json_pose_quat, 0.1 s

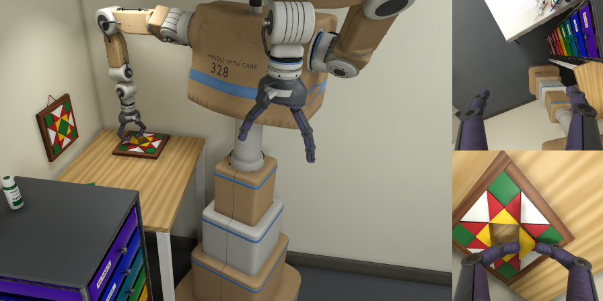R 29 -555 48, 0 0 -100, 92 -39 0, 21, tips 0 -19 130, 0 19 131. L 409 258 480, 0 0 -100, 0 -100 0, 126, tips 0 75 146, 0 -74 147. Base. Camera 983 475 840, -74 -42 -53, -51 86 3
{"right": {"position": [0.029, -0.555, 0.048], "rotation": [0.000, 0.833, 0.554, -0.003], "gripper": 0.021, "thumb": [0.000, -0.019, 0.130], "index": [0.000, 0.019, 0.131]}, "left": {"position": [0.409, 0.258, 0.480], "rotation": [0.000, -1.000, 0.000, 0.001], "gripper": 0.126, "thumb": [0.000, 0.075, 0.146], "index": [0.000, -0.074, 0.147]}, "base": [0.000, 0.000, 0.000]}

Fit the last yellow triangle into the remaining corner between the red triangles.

{"right": {"position": [0.029, -0.554, 0.045], "rotation": [0.000, 0.832, 0.555, -0.003], "gripper": 0.006, "thumb": [0.000, -0.015, 0.127], "index": [0.000, 0.010, 0.127]}, "left": {"position": [0.409, 0.257, 0.480], "rotation": [0.001, -1.000, 0.000, 0.002]}}
